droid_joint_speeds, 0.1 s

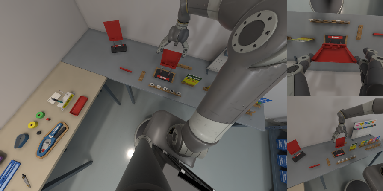R joints -17 23 16 92 -29 78 -86, 547 274 302, 0 -1 -100, -16 99 -1, 126, tips 0 -78 176, 30 94 176, 0 71 178, -30 95 176. Torso joints 824. Base. Camera -12 185 817, 31 18 -93, 50 -87 0

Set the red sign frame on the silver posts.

[0.00, 0.01, 0.00, 0.03, 0.01, -0.04, 0.03, 0.28, 0.000, 0.000, 0.000, 0.000, 0.000, 0.000, 0.000, 0.000, 0.000, 0.000, 0.000, 0.000, 0.000, 0.000, 0.000, 0.00]
